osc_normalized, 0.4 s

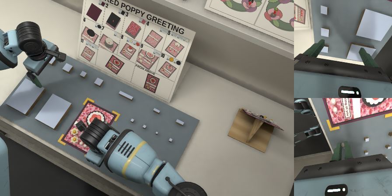R 388 -109 52, 0 -1 -100, 100 0 0, 10. L 543 220 100, 0 0 -100, -100 0 0, 110. Base. Camera 211 -362 1107, 37 20 -91, 48 -88 0

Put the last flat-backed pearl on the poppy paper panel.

[0.004, 0.413, -0.065, 0.000, 0.000, 0.000, 0.85, 0.000, 0.000, 0.000, 0.000, 0.000, 0.000, -1.00, 0.000, 0.000, 0.000]
